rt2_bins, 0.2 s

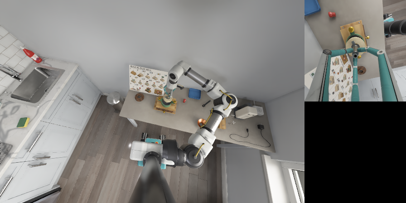R 489 -101 258, -2 0 -100, -61 79 1, 14, tips 0 -13 198, 12 6 198, -12 7 197. Base. Camera 39 -1 1077, 41 5 -91, 11 -99 0

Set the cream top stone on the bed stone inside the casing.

0 127 131 127 128 128 128 255 128 128 128 128 128 128 128 128 128 128 128 128
